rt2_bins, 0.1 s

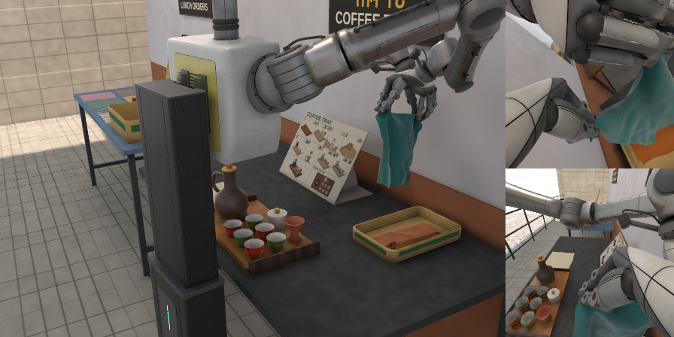R 515 -93 453, -51 20 -84, 32 95 2, 0, tips 18 45 135, 26 52 135, 6 51 136, -11 51 132. L 673 -107 403, 16 -2 -99, 6 100 -1, 0, tips 17 -44 136, 25 -53 135, 7 -52 136, -11 -51 131. Base. Camera -575 -1086 828, 50 79 -36, 83 -55 -4

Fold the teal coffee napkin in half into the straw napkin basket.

0 130 125 126 126 125 137 255 128 128 128 128 128 128 128 128 128 128 128 128 136 124 134 127 117 126 255 128 128 128 128 128 128 128 128 128 128 128 128 128 128 128
